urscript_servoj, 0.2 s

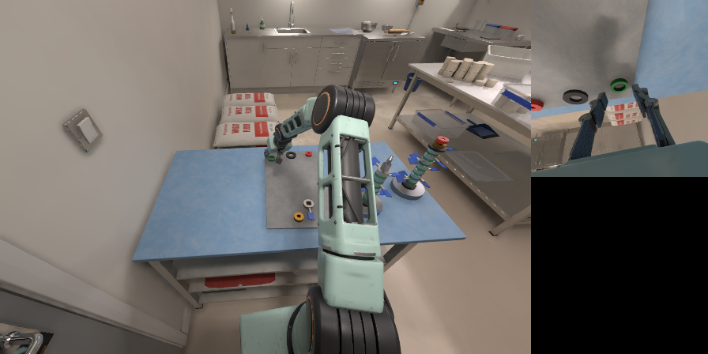R joints 16 55 18 80 -28 14 10, 775 -32 57, 57 5 -82, -9 100 0, 54. Torso joints 340. Base. Camera 0 123 679, 70 -10 -70, -15 -99 0
servoj([0.2760, 0.9583, 0.3141, 1.3938, -0.4801, 0.2376, 0.1795])
rq_move(155)
set_torso([0.340])
set_base([0.000, 0.000, 0.0000])

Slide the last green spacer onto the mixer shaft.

servoj([0.2614, 1.0031, 0.3045, 1.3471, -0.4818, 0.2341, 0.1790])
